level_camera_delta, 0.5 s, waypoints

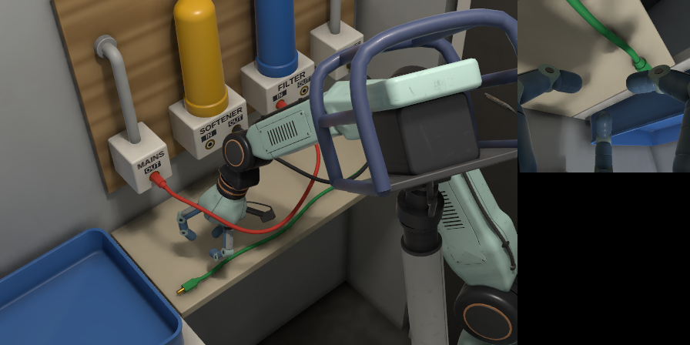R -173 1217 990, -40 91 -11, -49 -32 -81, 46, tips 0 -31 133, 27 16 132, -27 15 133. Camera 1276, -4 72 70, 100 6 0

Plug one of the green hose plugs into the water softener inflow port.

R477519451501478500500t500499500i500500500m500501500
